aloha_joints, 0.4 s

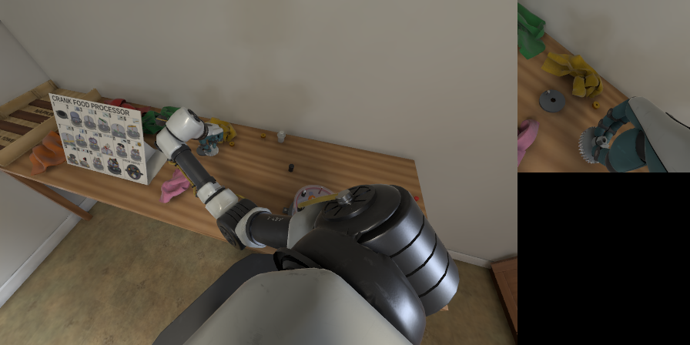R joints 33 -5 79 -36 -91 54, 564 -284 150, 1 0 -100, 50 -87 0, 10, tips 16 34 124, 23 60 125, 6 58 125, -10 42 57, -22 42 51. Torso joints 456. Base. Head -43 53. Camera 47 -54 690, 44 -41 -80, -68 -73 0
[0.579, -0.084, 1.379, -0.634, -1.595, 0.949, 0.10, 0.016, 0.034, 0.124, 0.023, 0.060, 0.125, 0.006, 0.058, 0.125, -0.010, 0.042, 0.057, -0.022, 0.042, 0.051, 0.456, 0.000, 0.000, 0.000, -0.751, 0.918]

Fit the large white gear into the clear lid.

[0.592, -0.053, 1.498, -0.604, -1.699, 0.861, 0.00, 0.016, 0.046, 0.120, 0.022, 0.054, 0.123, 0.006, 0.051, 0.123, -0.010, 0.043, 0.056, -0.022, 0.042, 0.051, 0.456, 0.000, 0.000, 0.000, -0.749, 0.919]
